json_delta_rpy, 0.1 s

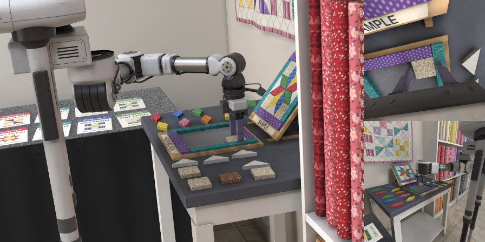R 664 105 31, 0 1 -100, 0 -100 -1, 62. Base. Camera 178 -1639 619, 17 94 -28, 97 -20 -9

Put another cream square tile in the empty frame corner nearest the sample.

{"arm": {"position": {"x": -0.4, "y": -0.9, "z": 7.9}}}
